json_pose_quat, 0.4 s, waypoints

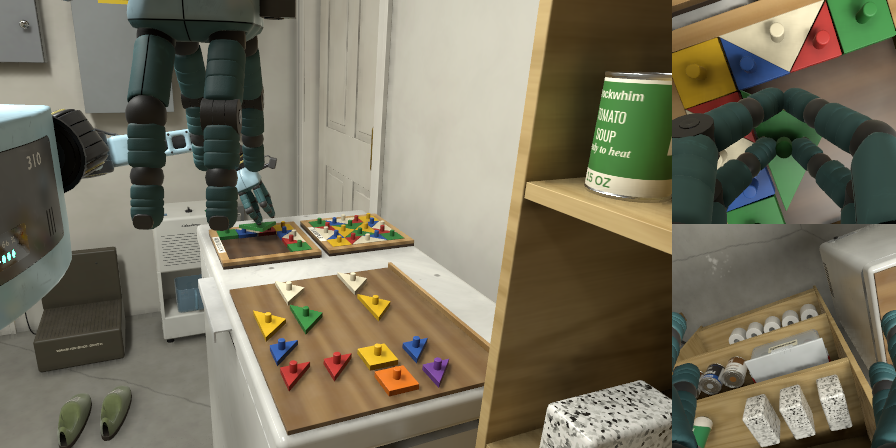R 406 -266 399, 0 0 -100, 0 100 0, 112, tips 19 -66 131, 19 66 131, -19 66 131, -19 -66 131. L 336 644 76, 42 -1 -91, 0 -100 1, 0, tips 19 6 130, 19 -7 130, -19 -12 132, -19 12 132. Base. Camera 474 -575 473, 4 95 -32, 100 -3 2
{"right": {"position": [0.406, -0.266, 0.399], "rotation": [0.001, 0.000, -1.000, 0.000], "gripper": 0.112, "thumb": [0.019, -0.066, 0.131], "index": [0.019, 0.066, 0.131], "middle": [-0.019, 0.066, 0.131], "ring": [-0.019, -0.066, 0.131]}, "left": {"position": [0.336, 0.644, 0.076], "rotation": [0.007, 0.976, 0.002, 0.217], "gripper": 0.000, "thumb": [0.019, 0.006, 0.130], "index": [0.019, -0.007, 0.130], "middle": [-0.019, -0.012, 0.132], "ring": [-0.019, 0.012, 0.132]}, "base": [0.000, 0.000, 0.000]}

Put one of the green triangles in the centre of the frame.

{"right": {"rotation": [0.000, 0.000, -1.000, 0.000]}, "left": {"position": [0.334, 0.649, 0.073], "rotation": [0.006, 0.976, -0.009, 0.217], "thumb": [0.019, 0.004, 0.130], "index": [0.019, -0.004, 0.129], "middle": [-0.019, -0.004, 0.129], "ring": [-0.019, 0.004, 0.129]}}
